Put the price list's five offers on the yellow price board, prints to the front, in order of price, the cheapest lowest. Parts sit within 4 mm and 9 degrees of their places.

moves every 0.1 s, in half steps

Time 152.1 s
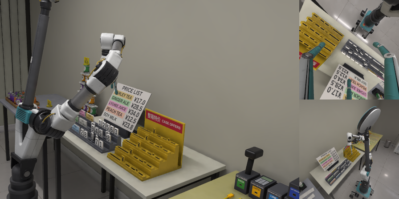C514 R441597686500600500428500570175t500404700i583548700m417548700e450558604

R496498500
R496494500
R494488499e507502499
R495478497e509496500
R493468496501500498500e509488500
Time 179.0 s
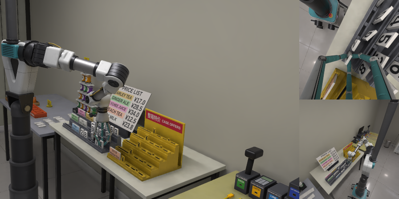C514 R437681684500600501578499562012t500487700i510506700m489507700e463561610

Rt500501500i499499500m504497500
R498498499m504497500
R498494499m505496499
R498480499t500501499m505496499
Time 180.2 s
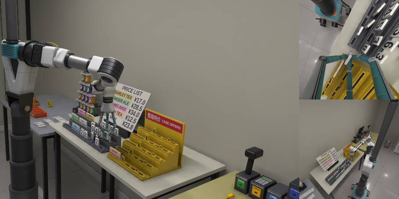C514 R448662671500600501578500562004t500488699i505504698m496504699e457551588

R593482382497500500500
R594486380
R594486380e434486409
R595490379e436488419
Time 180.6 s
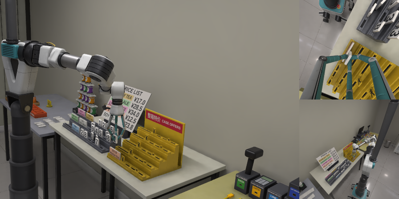C514 R463660652499600500578501562004t500488699i505504698m496504699e447547571

R594496380e444492432
R587516386499500502500e458494453
R579538397e478498476
R559562427e499504502
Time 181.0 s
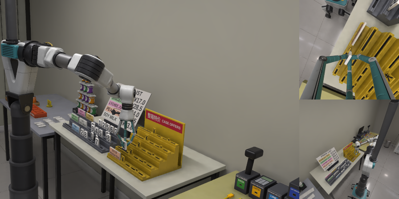C514 R478662634498600500578501562004t500488699i505504698m496504699e440546562

R535576454498498499500
R514572478i490491496m511489495
R503556492
R498532499
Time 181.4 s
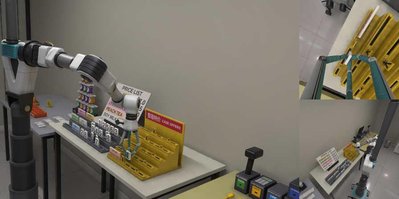C514 R483673628498600500578502563003t500488700i505504699m496504699e442547565

hold
hold
hold
hold
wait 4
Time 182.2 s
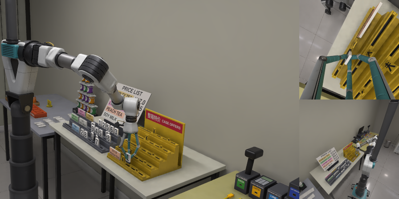C514 R482675628499600500578501563003t500488700i505504699m496504699e443547566

R497502500
R496508499498502499500
R496512499
R496514499
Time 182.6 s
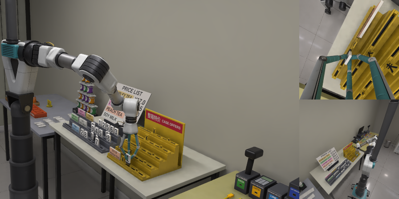C514 R482677628499600499578502562003t500488700i505504699m496504699e444548567

R496514499t500513495i491491495m511489494
R496516499
R496516499
R497516500
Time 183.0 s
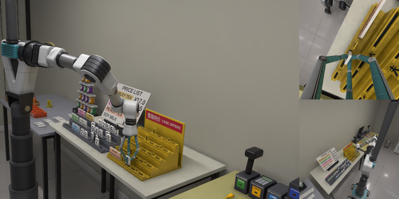C514 R482680628499600499578502562003t500488699i505504699m496504699e445548568

R497514500
R497512500
Ri492492496m510489494
hold
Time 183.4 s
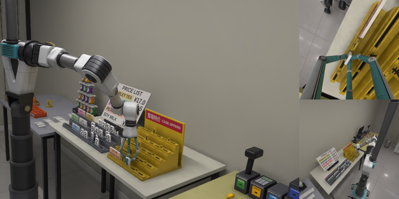C514 R482682628499600499578502562003t500488699i505504699m496504699e446548569

hold
Rt500510497i494494497m507492496
Rt500503499i498498499m503497499
R497496500t500499500i501500500m499500500
Rt500499500i501500500m499500500
